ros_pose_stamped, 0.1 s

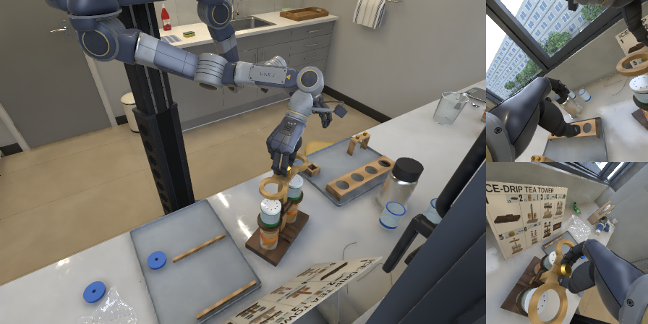R 591 -45 306, 0 0 -100, 5 -100 0, 22, tips 16 27 124, 24 64 126, 6 65 125, -10 42 56, -22 42 51. L 542 201 312, 43 -1 -90, -90 2 -43, 72, tips 15 -3 125, 24 -90 125, 6 -90 125, -10 -40 66, -22 -39 59. Base. Camera 872 -546 800, -51 58 -64, 76 65 -1
right_pose: {position: {x: 0.5912, y: -0.0450, z: 0.3056}, orientation: {x: 1.000, y: 0.025, z: 0.002, w: 0.002}}
right_gripper: {position: 0.0221}
right_thumb: {thumb_x: 0.0159, thumb_y: 0.0272, thumb_z: 0.1242}
right_index: {index_x: 0.0244, index_y: 0.0635, index_z: 0.1255}
right_middle: {middle_x: 0.0065, middle_y: 0.0650, middle_z: 0.1251}
right_ring: {ring_x: -0.0099, ring_y: 0.0423, ring_z: 0.0558}
right_little: {little_x: -0.0221, little_y: 0.0416, little_z: 0.0507}
left_pose: {position: {x: 0.5416, y: 0.2011, z: 0.3117}, orientation: {x: -0.684, y: 0.696, z: -0.157, w: 0.152}}
left_gripper: {position: 0.0725}
left_thumb: {thumb_x: 0.0145, thumb_y: -0.0029, thumb_z: 0.1245}
left_index: {index_x: 0.0238, index_y: -0.0904, index_z: 0.1254}
left_middle: {middle_x: 0.0063, middle_y: -0.0903, middle_z: 0.1252}
left_ring: {ring_x: -0.0103, ring_y: -0.0398, ring_z: 0.0659}
left_little: {little_x: -0.0218, little_y: -0.0389, little_z: 0.0594}
base: {forward: 0.0000, left: 0.0000, turn_left: 0.000}

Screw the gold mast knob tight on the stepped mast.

right_pose: {position: {x: 0.5914, y: -0.0450, z: 0.3062}, orientation: {x: 1.000, y: 0.026, z: 0.001, w: 0.001}}
right_gripper: {position: 0.0074}
right_thumb: {thumb_x: 0.0180, thumb_y: 0.0372, thumb_z: 0.1221}
right_index: {index_x: 0.0234, index_y: 0.0575, index_z: 0.1245}
right_middle: {middle_x: 0.0065, middle_y: 0.0610, middle_z: 0.1241}
right_ring: {ring_x: -0.0099, ring_y: 0.0433, ring_z: 0.0558}
right_little: {little_x: -0.0218, little_y: 0.0416, little_z: 0.0506}
left_pose: {position: {x: 0.5420, y: 0.2011, z: 0.3115}, orientation: {x: -0.684, y: 0.697, z: -0.156, w: 0.152}}
left_gripper: {position: 0.0731}
left_thumb: {thumb_x: 0.0146, thumb_y: -0.0021, thumb_z: 0.1245}
left_index: {index_x: 0.0238, index_y: -0.0905, index_z: 0.1254}
left_middle: {middle_x: 0.0063, middle_y: -0.0905, middle_z: 0.1252}
left_ring: {ring_x: -0.0103, ring_y: -0.0397, ring_z: 0.0658}
left_little: {little_x: -0.0215, little_y: -0.0388, little_z: 0.0594}
